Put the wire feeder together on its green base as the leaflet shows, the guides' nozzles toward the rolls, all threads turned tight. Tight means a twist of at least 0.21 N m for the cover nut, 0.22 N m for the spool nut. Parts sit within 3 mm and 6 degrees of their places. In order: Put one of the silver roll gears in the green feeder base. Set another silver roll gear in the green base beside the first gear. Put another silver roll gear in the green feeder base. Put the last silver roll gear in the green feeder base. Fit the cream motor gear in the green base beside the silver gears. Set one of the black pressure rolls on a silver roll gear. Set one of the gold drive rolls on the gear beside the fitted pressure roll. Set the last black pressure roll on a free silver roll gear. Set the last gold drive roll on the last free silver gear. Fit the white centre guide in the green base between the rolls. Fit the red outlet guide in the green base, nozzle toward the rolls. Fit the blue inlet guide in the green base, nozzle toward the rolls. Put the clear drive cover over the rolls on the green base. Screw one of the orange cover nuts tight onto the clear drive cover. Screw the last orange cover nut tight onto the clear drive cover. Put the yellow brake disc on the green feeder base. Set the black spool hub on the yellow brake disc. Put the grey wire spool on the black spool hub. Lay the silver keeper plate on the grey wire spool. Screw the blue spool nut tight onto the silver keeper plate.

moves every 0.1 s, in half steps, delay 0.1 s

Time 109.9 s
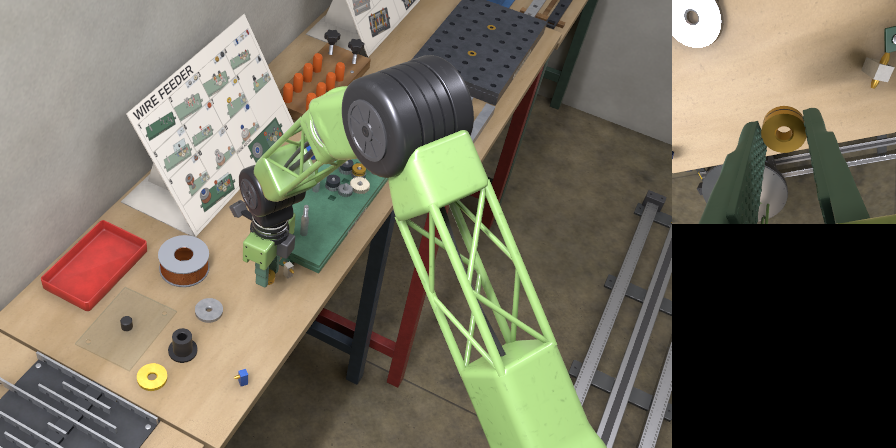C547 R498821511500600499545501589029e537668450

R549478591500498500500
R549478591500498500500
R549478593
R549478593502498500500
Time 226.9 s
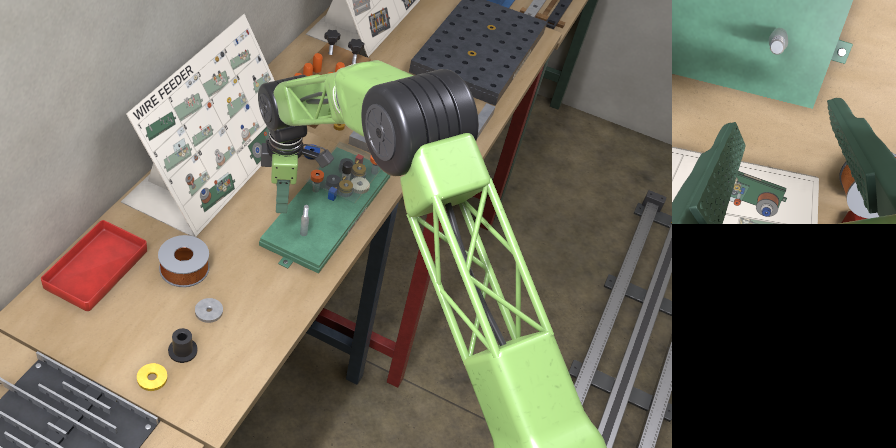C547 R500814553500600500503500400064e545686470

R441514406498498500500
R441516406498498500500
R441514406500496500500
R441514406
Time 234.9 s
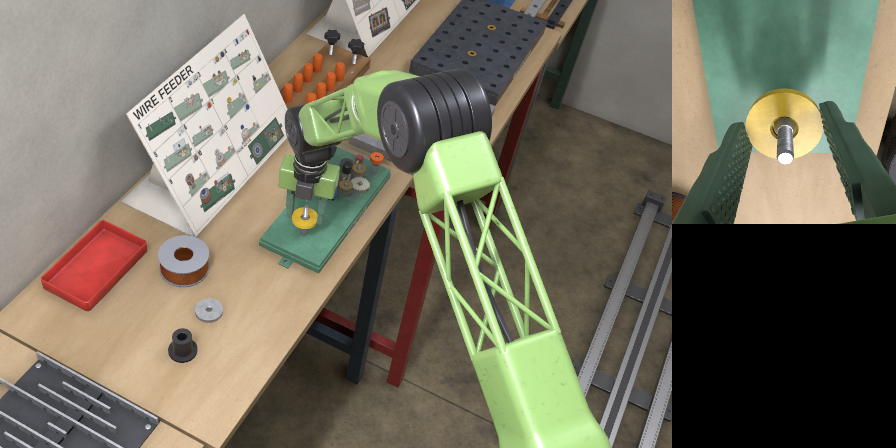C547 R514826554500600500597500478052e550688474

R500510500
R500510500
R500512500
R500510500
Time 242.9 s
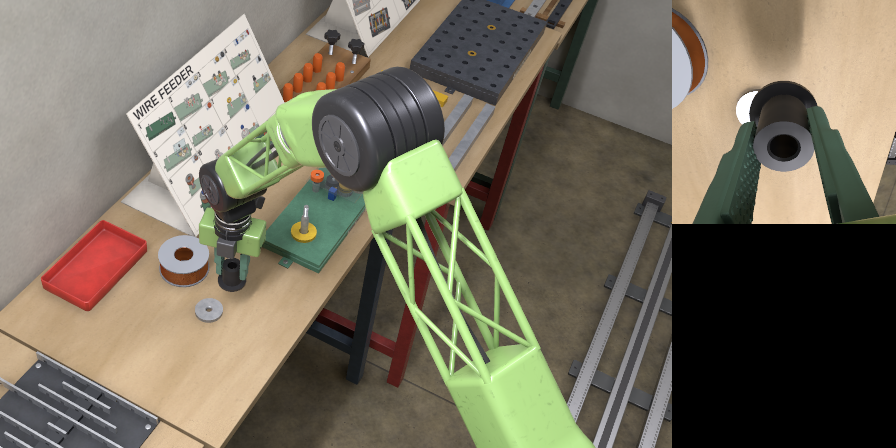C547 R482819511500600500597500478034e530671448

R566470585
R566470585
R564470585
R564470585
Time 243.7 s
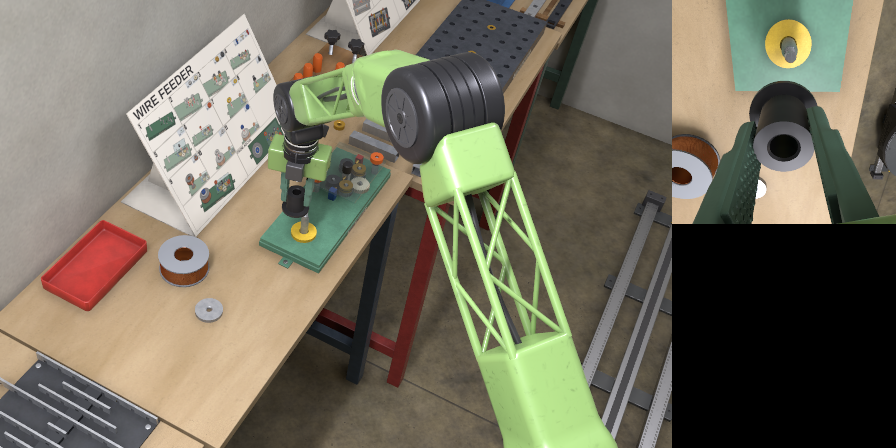C547 R510806548500600500597500478034e551675464

R514554519
R503560506
R502546502
R500524500
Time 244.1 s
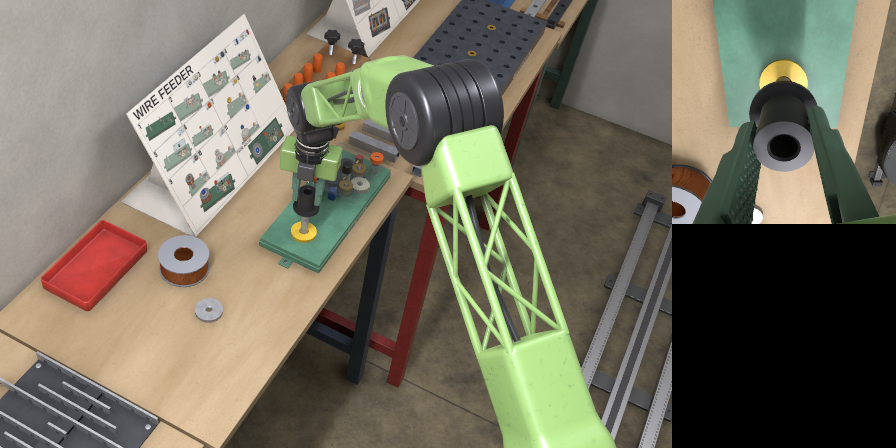C547 R514815554500600500597500478034e552682470

hold
hold
hold
hold
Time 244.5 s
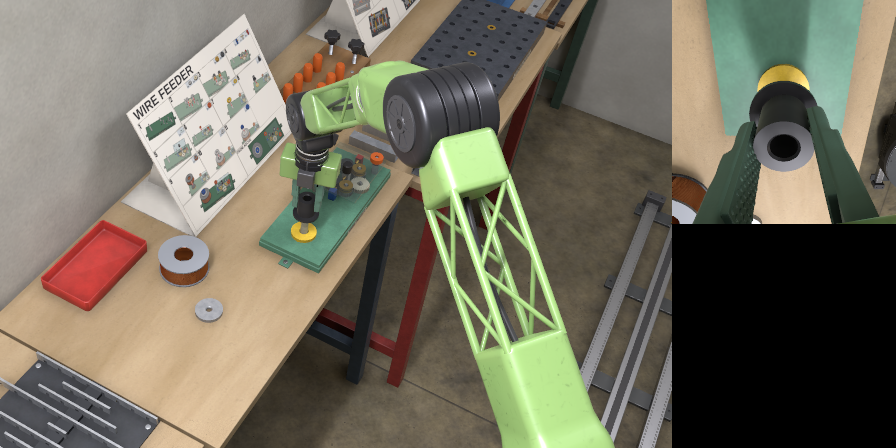C547 R514818554500600500597500478034e552683471

hold
R498502498
R498504498
R500506500
R500508500
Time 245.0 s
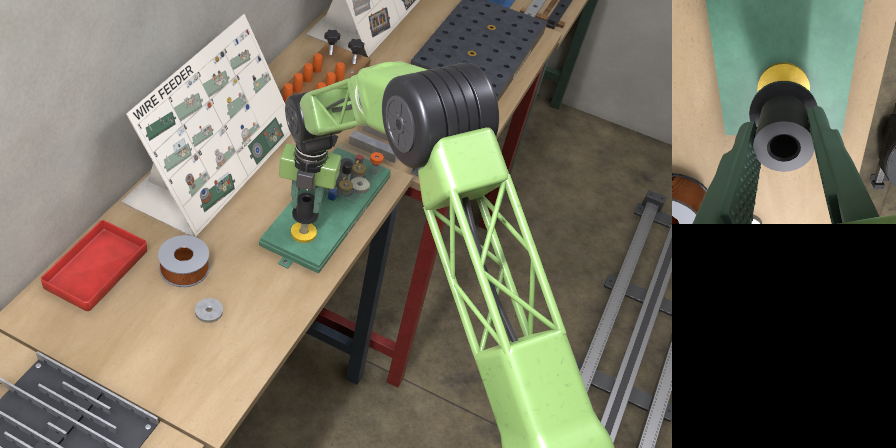C547 R514819554500600500597500478034e551684471

R500510500
R500510500
R500510500
R500510500
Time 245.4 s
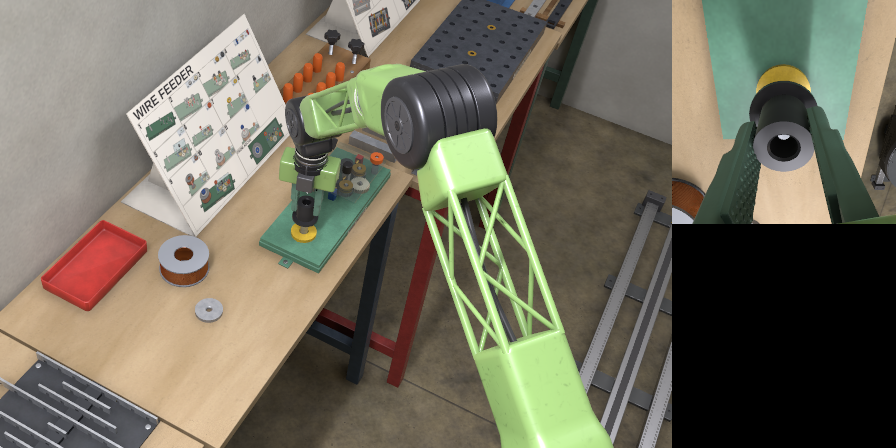C547 R514821554500600500597500478034e551685472

R500510500
R500510500
R500510500
R500510500
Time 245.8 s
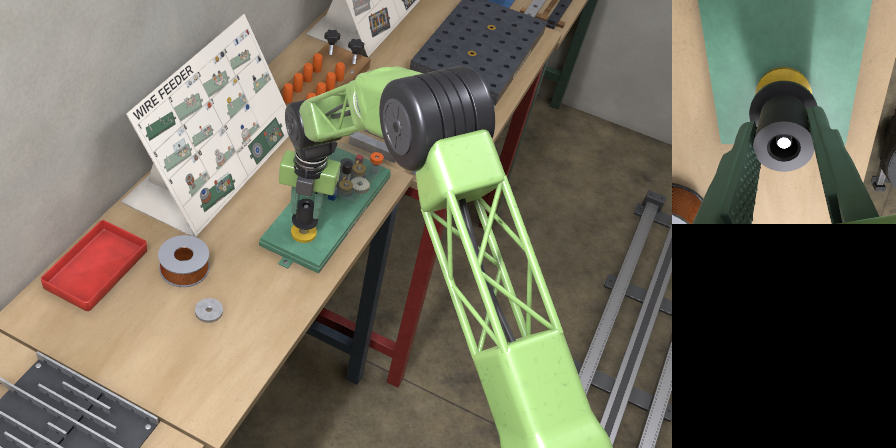C547 R514823554500600500597500478034e551686472

R500510500
R500512500
R500512500
R500510500
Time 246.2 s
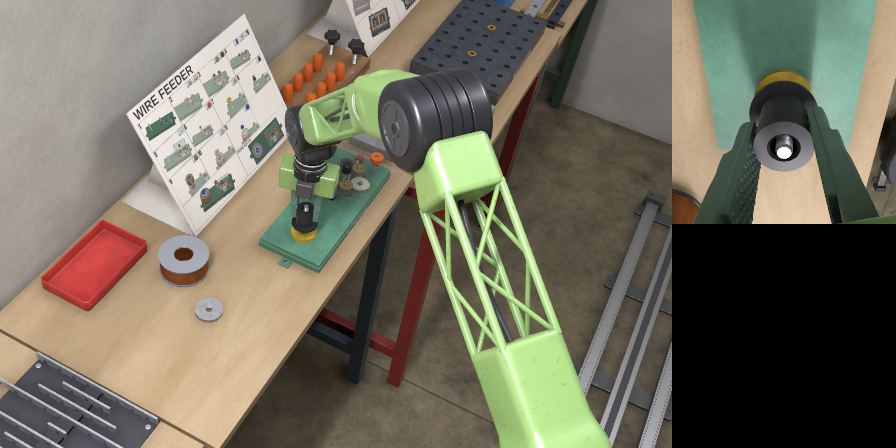C547 R514826554500600500597500478034e550687473

R500508500
R500510500
R500510500
R500510500
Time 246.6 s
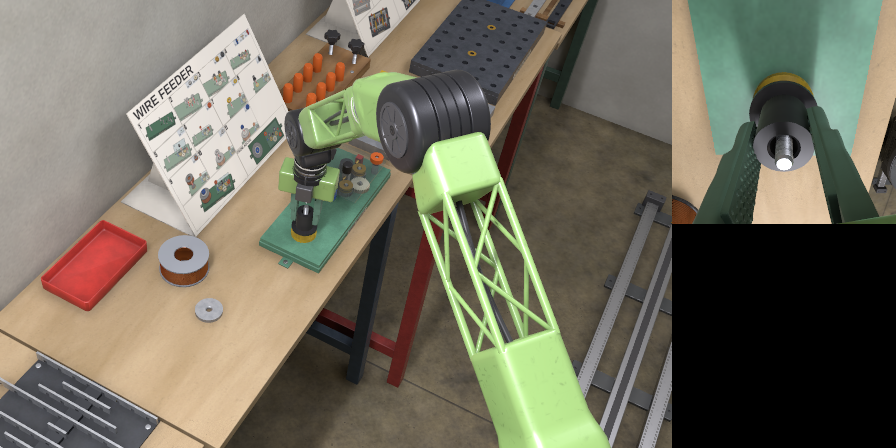C547 R514828554500600500597500478034e550689474

R500510500
R500510500
R500508500
R500506500
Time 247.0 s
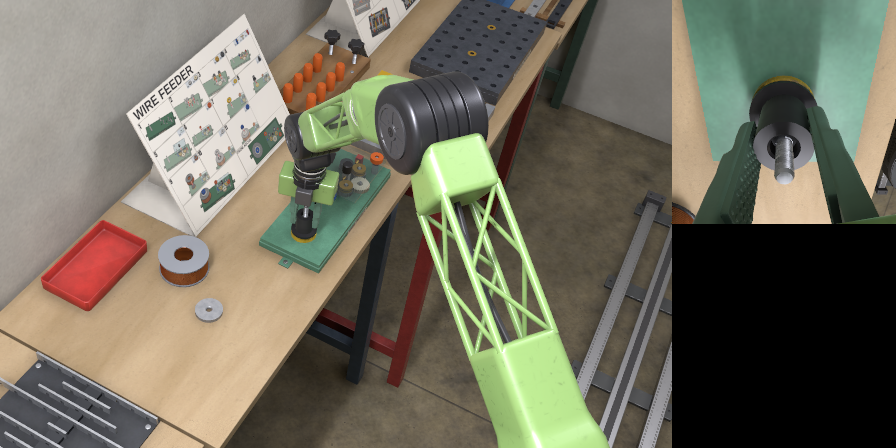C547 R514830554500600500597500478034e550690475

R500506500
R500504498500500500510
R500502498500500500509
hold
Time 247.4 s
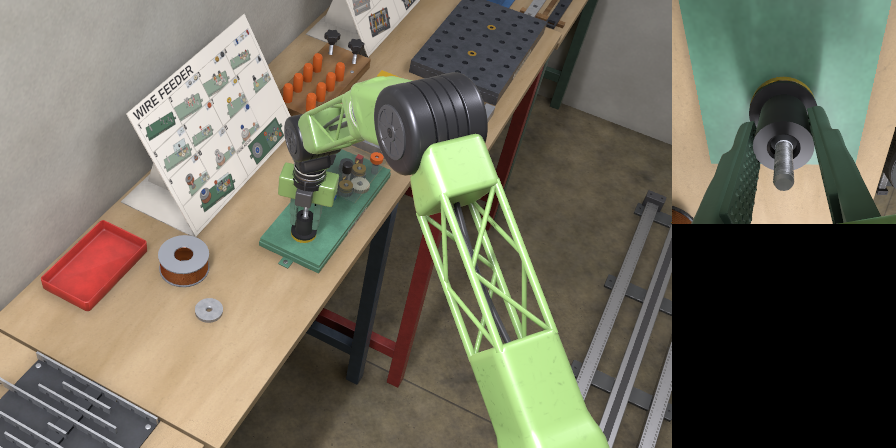C547 R514831554500600500597500478039e550691475

hold
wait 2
R500482500500500500540
R498460500500500500540
R490430497500500500540
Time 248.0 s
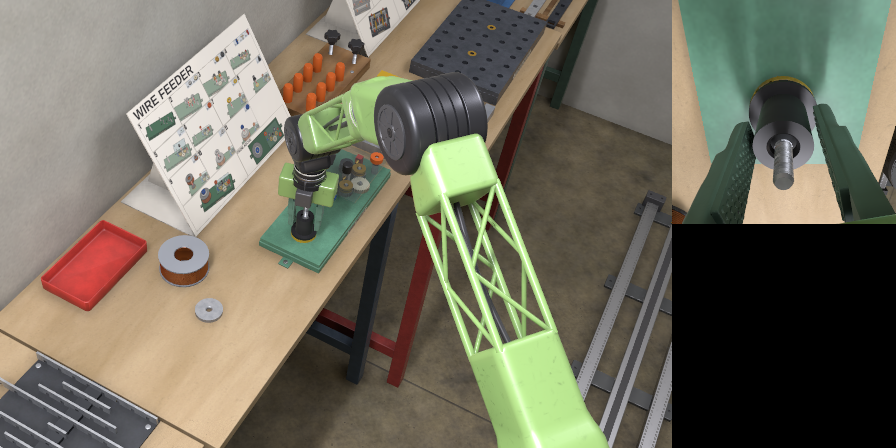C547 R514830554500600500597500478044e550690475

R477414492500500500540
R450424481500500500536
R422448472
R403486466500498500500
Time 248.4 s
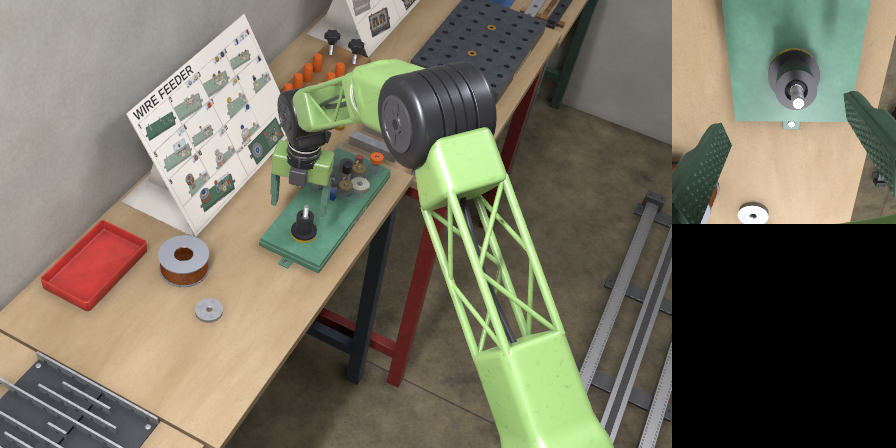C547 R508814551500600500597500478096e549681468

R399510462
R397526464500498500500
R397528464
R397528462500498500500
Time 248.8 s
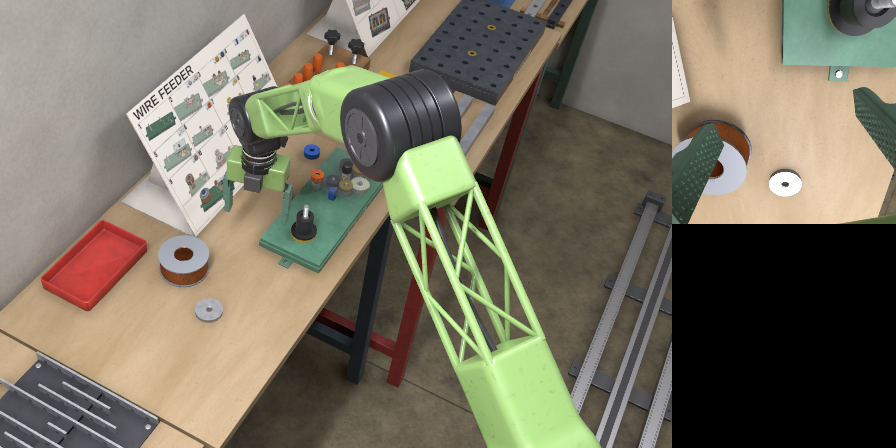C547 R487814543500600500598500479103e536683462

R399526464500498500500
R401528464500498500500
R407532467
R434534476500498502500
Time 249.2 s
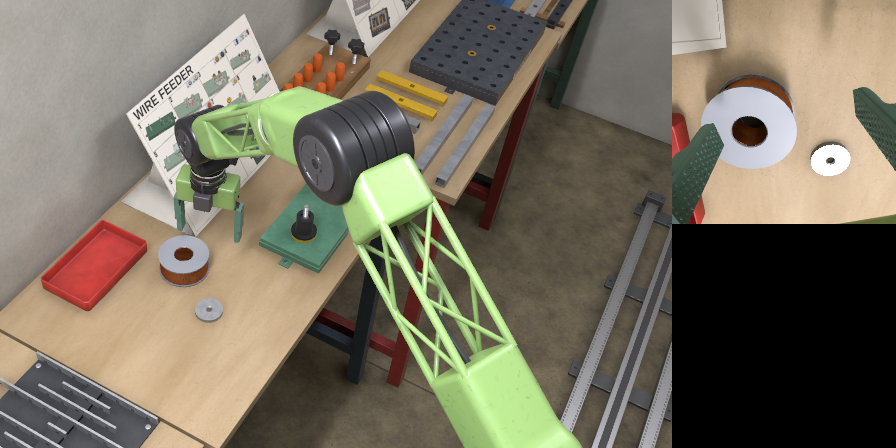C547 R464820535501600500598499480103e521691458

R465540487
R486526495
R494512497
R500502500
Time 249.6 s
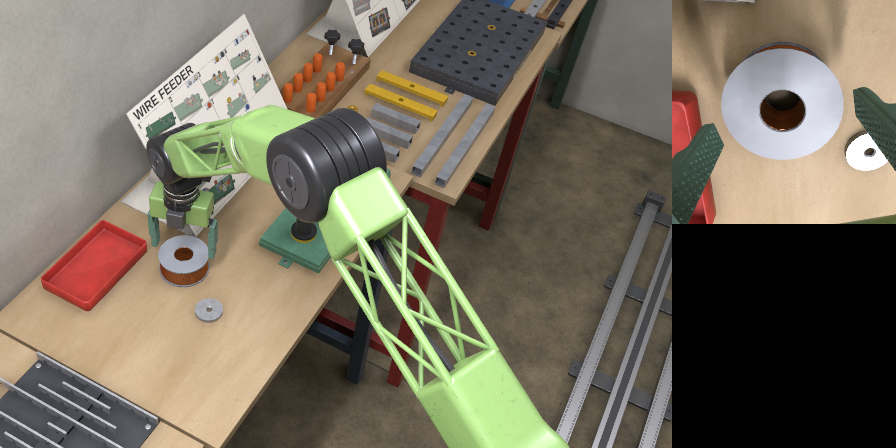C547 R455827531500600500598500481103e515697457

hold
hold
hold
R502502500
R502504500
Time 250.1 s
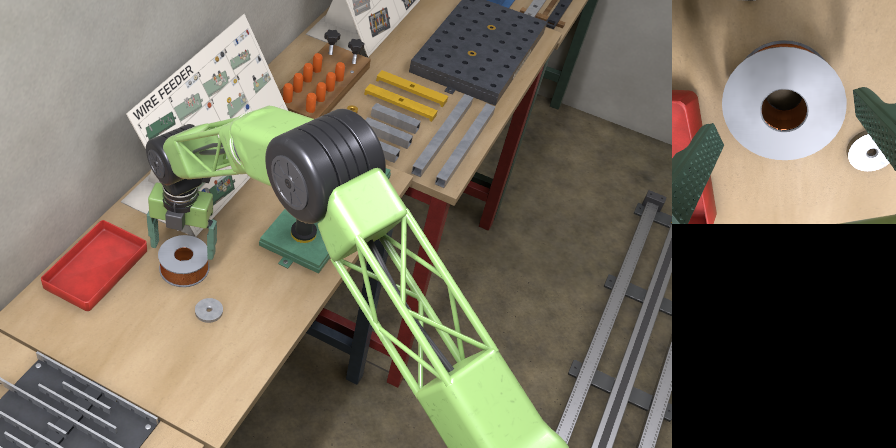C547 R455827531500600500598500481103e514697457

R500508500
R500510500
R500512500
R500510500
